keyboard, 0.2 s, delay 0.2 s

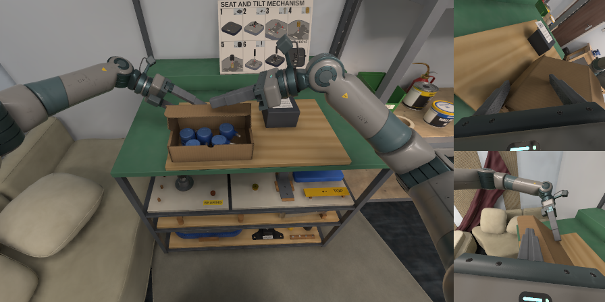R -32 305 469, -91 38 15, 22 14 97, 0. L -113 434 614, 82 57 4, 52 -72 -46, 102. Base. Camera 548, -1 72 69, 100 1 0

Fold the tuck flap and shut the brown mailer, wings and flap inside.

R> f9 s1
